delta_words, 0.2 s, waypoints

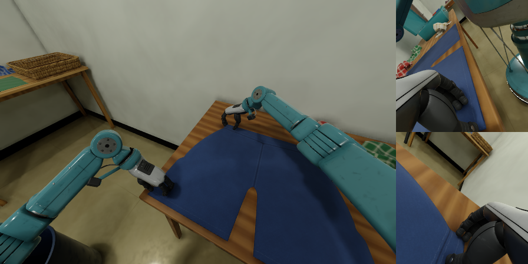R 163 464 546, 0 100 0, -78 0 63, 34, tips 15 22 125, 21 72 125, 4 71 125. L -135 465 212, 1 100 0, -98 1 20, 34, tips 15 -22 125, 21 -71 125, 4 -71 125. Base. Head -9 43. Camera 480, 0 68 73, 100 0 0

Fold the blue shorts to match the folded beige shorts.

R down 4 tipaway 0 close 13t500508499i500493500m500493500 L down 4 tipaway 0 close 12t500493500i500505500m500507500 B500500500 E500501
